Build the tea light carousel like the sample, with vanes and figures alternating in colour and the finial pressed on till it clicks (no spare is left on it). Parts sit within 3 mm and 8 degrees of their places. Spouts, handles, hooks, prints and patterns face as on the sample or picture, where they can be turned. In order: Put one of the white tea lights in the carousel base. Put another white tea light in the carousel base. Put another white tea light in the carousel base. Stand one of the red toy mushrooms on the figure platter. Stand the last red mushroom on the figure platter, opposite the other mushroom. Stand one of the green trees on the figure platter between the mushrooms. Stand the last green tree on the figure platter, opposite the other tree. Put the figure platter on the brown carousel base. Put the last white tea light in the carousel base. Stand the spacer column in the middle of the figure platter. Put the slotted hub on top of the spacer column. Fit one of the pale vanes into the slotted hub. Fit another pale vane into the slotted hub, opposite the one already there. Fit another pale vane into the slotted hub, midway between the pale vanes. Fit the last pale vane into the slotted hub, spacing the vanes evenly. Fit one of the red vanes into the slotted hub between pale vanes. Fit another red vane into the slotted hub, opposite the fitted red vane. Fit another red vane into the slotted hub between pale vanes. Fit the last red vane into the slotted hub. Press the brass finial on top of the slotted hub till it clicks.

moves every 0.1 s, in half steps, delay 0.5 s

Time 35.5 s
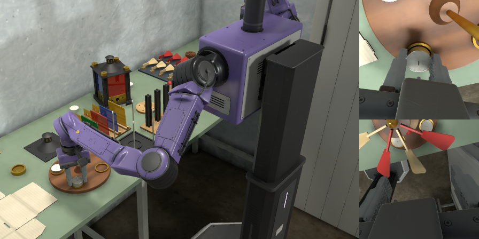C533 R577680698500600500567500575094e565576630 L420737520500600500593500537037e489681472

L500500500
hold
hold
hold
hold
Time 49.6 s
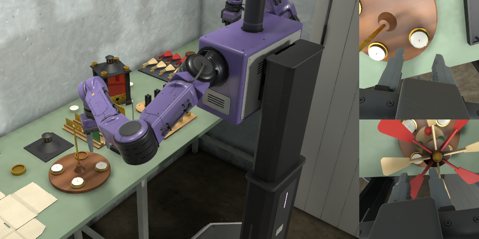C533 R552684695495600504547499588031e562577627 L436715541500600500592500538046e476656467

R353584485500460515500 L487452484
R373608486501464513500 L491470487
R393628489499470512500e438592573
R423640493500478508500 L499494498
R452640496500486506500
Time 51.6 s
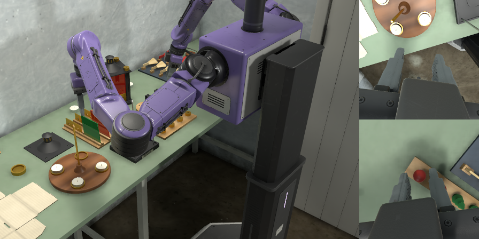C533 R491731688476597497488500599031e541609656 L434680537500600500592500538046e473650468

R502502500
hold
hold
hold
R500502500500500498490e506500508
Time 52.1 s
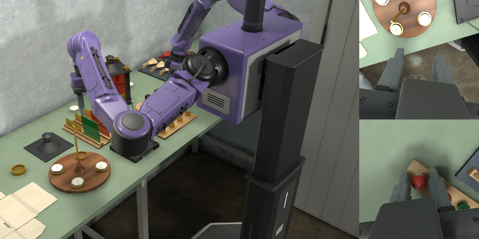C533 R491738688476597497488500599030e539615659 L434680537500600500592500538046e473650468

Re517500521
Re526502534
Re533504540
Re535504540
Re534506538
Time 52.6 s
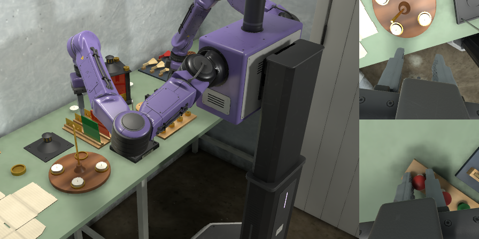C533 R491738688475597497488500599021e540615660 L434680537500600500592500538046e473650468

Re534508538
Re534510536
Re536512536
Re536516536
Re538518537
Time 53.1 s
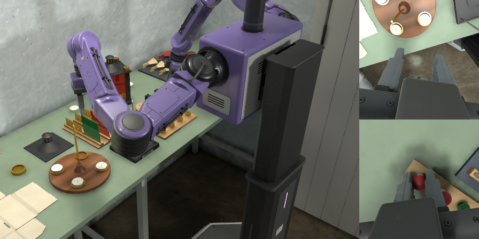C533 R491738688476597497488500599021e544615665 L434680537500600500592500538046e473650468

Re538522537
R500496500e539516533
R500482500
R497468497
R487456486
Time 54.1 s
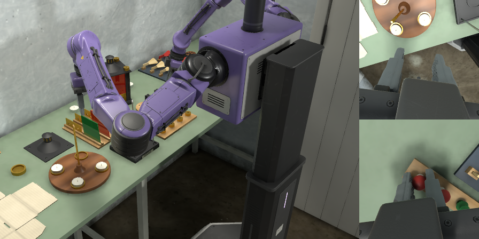C533 R491735687476597497488500599021e557619678 L434680538500600500592500538046e473650468

R390498373500496502500
R400504381500496502500e430532435
R416514400
R440524429
R465532460
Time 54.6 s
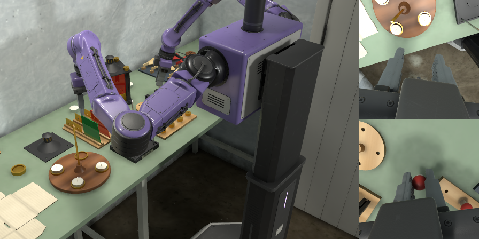C533 R477729672476597497486500599021e549614670 L434680537500600500592500538046e473650468

R484530481
hold
hold
hold
hold
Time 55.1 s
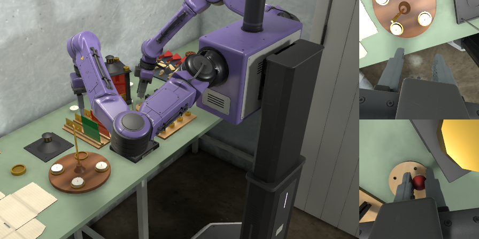C533 R459732650476597496484500599021e534621655 L434680537500600500592500538046e473650468

R500502500
R500506500500498500500
R500512500
R502514500
R501514502
R500514502
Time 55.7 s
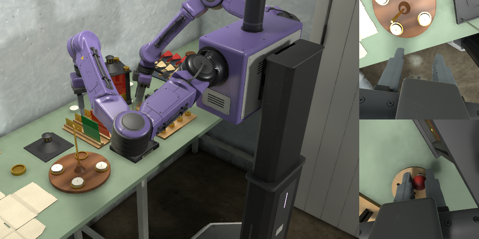C533 R459734649475597496484500599021e533623654 L434680537500600500592500538046e473650468

R500514500
R500516500
R502516500
R502520500
R500518500
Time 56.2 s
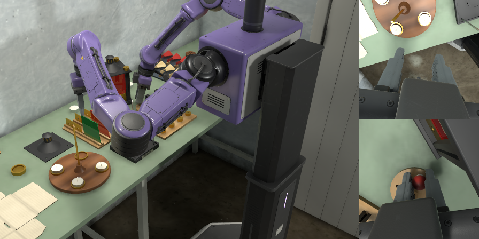C533 R459737649475597496484500599021e533625654 L434680537500600500592500538046e473650468

hold
R500500500
hold
hold
hold
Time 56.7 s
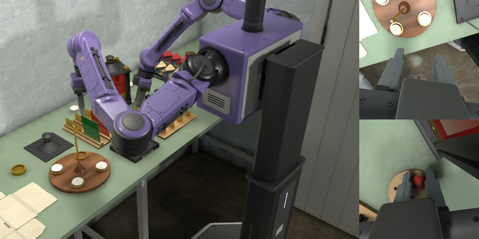C533 R459739649475597496484500599021e532627654 L434680537500600500592500538046e473650468

hold
hold
R500500500500500500510
R500500500500500500508
hold
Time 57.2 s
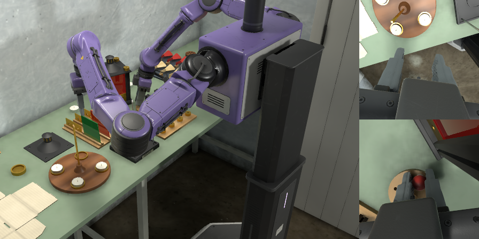C533 R459739649475597496484500599021e532627654 L434680537500600500592500538046e473650468

hold
R500498500
R500488500
R502474500
R503456503500498500500
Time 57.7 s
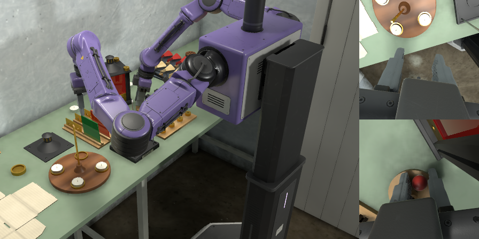C533 R459739649475597496484500599029e532627654 L434680537500600500592500538046e473650468

R507446506500492498500
R521446522501478496500
R538454539500460492500
R556466562502442490500
R571476578503426488503
R578484588505418487500
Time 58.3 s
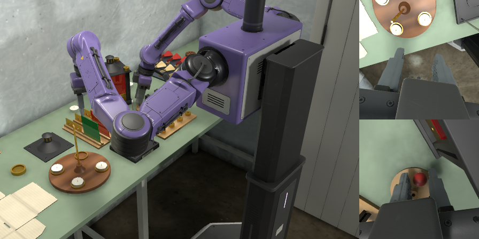C533 R459735649475597496483500599029e533624654 L434680537500600500592500538046e473650468

R584488592507412487500
R583490594511412488500
R583490594511410490500
R583492596513412491500e564514549
R583492596512412493500
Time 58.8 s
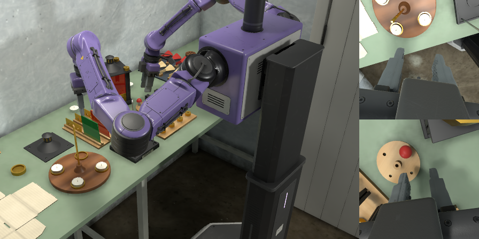C533 R468727660483598491451500587032e541620665 L434680537500600500592500538046e473650468

R579492595514414493500
R576496592514418495500
R563506576513430497500
R549518558511446499500
R530528535506466500500
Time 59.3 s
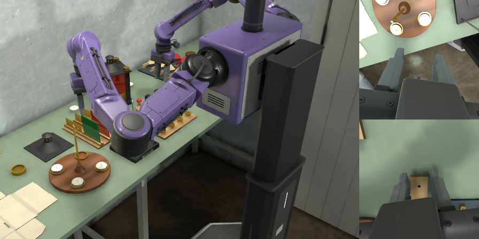C533 R484725679496600492409500542032e555623678 L434680537500600500592500538046e473650468

R514530518
R504522507
R500512502500498500500
R500504500
hold
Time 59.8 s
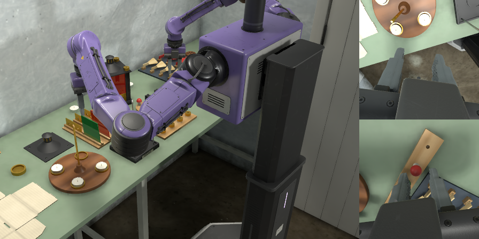C533 R498726696500600500400500491032e567625685 L434680537500600500592500538046e473650468

hold
R500512498
R500526498
R500544498
R502552499
R502546500
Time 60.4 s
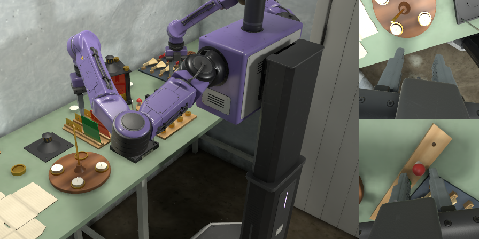C533 R498729697500600500401500488032e567627686 L434680537500600500592500538046e473650468

R500532500e498524501
R500516500
R500506500502500500482
hold
R500500500
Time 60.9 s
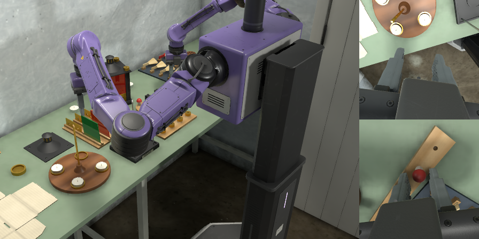C533 R498735697501600500401500488032e565630685 L434680537500600500592500538046e473650468

hold
R500498500
R500488500
R499474498500500500490
R495460488500496500500
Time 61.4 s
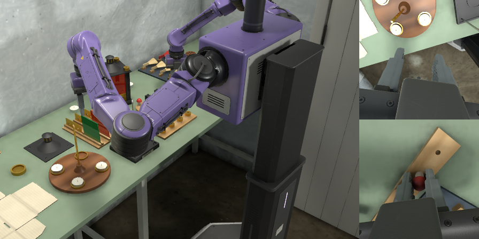C533 R499739697500600501401500488022e564633685 L434680537500600500592500538046e473650468

R489454472498492500500
R474458442498482500500
R459468411498474500500
R445480385500464500500
R439488369500460500500e442490467
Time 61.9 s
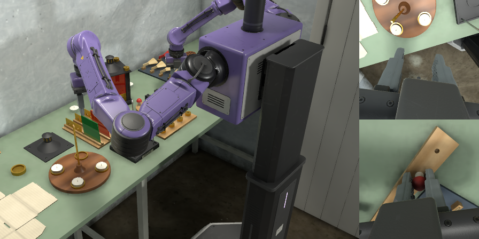C533 R498736696500600501401500487021e565631685 L434680537500600500592500538046e473650468

R435492359500456500500e436496461
R435496357500456502500e432506458
R435498359500456502500e430508451
R440502365500458502500e430516449
R447512385500464500500
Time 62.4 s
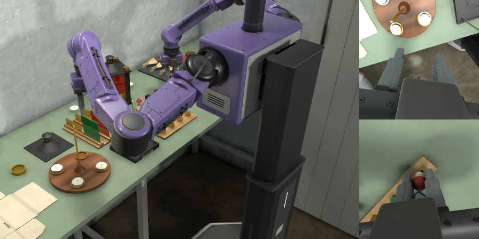C533 R492730682500600500404500472021e561626683 L434680537500600500592500538046e473650468

R459522409498472500500
R475530444
R489530472500492502500
R496524491
hold
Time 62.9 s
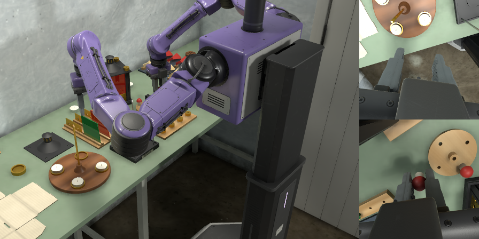C533 R479729653500600501417500444021e548627673 L434680537500600500592500538046e473650468

hold
hold
hold
hold
R502504500
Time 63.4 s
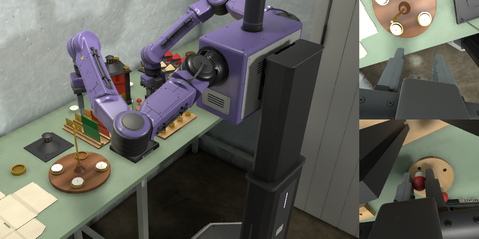C533 R475734644500600500423500436021e540632667 L434680537500600500592500538046e473650468

R502510500
R502514500
R500514500
R500514500
R500514500
R500514500
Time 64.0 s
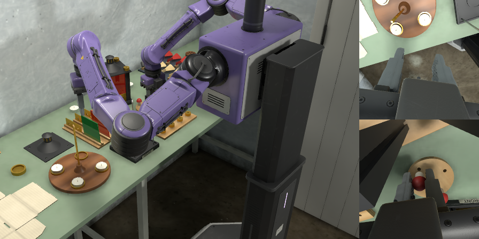C533 R475735644499600500423500436021e540632667 L434680537500600500592500538046e473650468

R500514500
R500514500
R500514500
R500516500
R500514500
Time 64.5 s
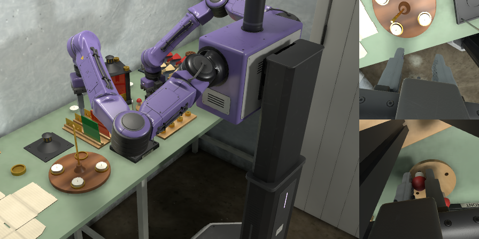C533 R475738644500600500423500436021e540633667 L434680537500600500592500538046e473650468

R500500500
hold
hold
hold
hold
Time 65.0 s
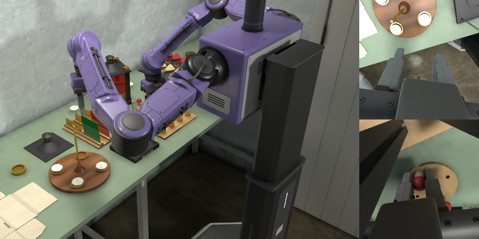C533 R475740643500600501423500437021e539635666 L434680537500600500592500538046e473650468

hold
R500500500500500500510
R500500500498498500508
hold
hold
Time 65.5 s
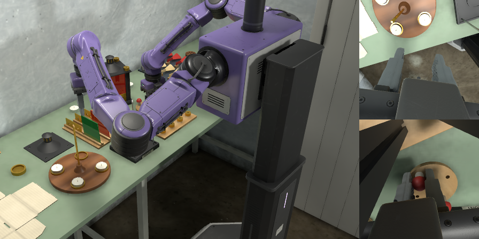C533 R475740643500600500423500436021e539635666 L434680537500600500592500538046e473650468

R502500500500500500500
R502490500
R502478500
R501460502
R504446507500502500500
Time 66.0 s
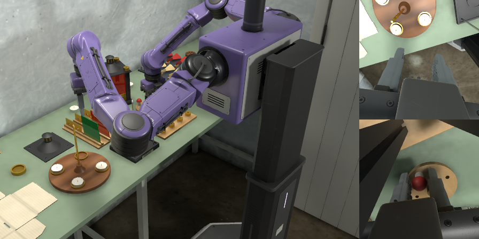C533 R475740643500600500423500436029e539635666 L434680537500600500592500538046e473650468

R515442531500508500500
R530446559500516498503
R550458595500526498500e562466549
R564470622500532498500
R572478636498536500500
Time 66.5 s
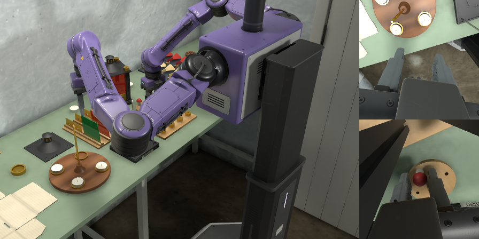C533 R475736644500600500423500436029e540633667 L434680537500600500592500538046e473650468

R575482641498538500500
R575482643498538500500
R575482643500538498500e584496542
R573484643500538498500
R574488639500536498500
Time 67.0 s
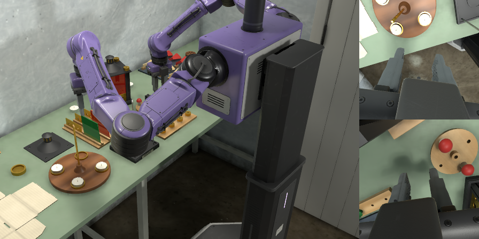C533 R483727659500600500415500448032e549625674 L434680537500600500592500538046e473650468

R565498624500532500500
R553510600500526500500
R535522565500518500500
R518530536
R507526514
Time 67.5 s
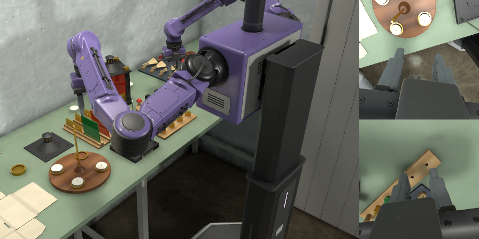C533 R497723689500600499404500472032e566623684 L434680537500600500592500538046e473650468

hold
hold
hold
R500510500
R500522502
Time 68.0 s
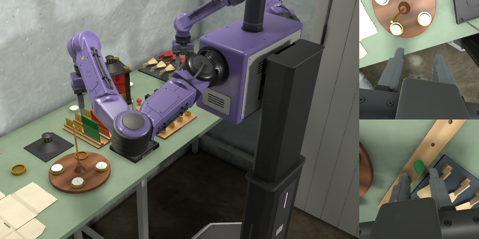C533 R506727705500600499401500487032e574626688 L434680537500600500592500538046e473650468

R500540502
R500554500
R500558500e489536501
R502552500
R500538500
R502524500
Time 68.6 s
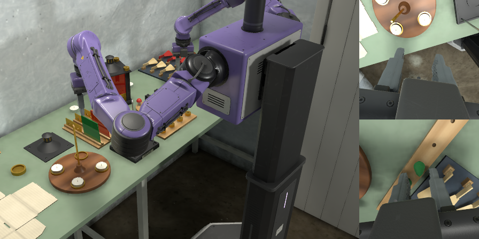C533 R506729706500600499401500487032e573627688 L434680537500600500592500538046e473650468

R500512500
R500504500502502500481
R500502500
hold
hold
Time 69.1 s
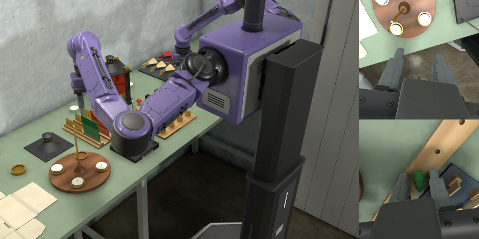C533 R506739706500600499401500487032e570634688 L434680537500600500592500538046e473650468

R500498500
R500486500500500500490
R499472498
R493458488500502500500
R481452468500506500500
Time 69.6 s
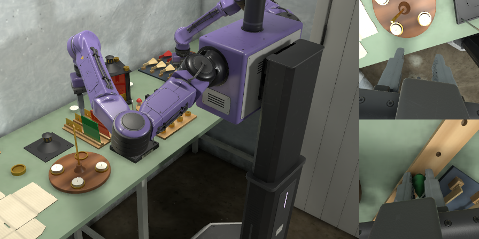C533 R506740706500600500401500488020e570634688 L434680537500600500592500538046e473650468

R459454436498512500500
R438462404498520500500e453466475
R422472377498524500500e433470464
R413480364500528500500e419474454
R409484357500530500500e411478444
R409486357500530500500e407482435
